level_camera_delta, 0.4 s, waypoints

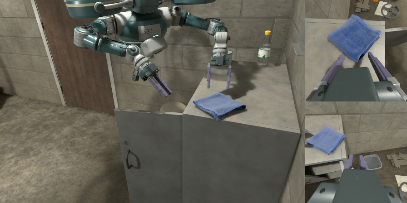R 32 428 824, 60 64 -48, -63 0 -78, 19. L 279 473 952, -12 87 -49, -97 0 25, 76. Camera 1435, -3 49 87, 100 7 0

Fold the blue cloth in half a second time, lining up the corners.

R500500500500500500500 L503530510500499500503
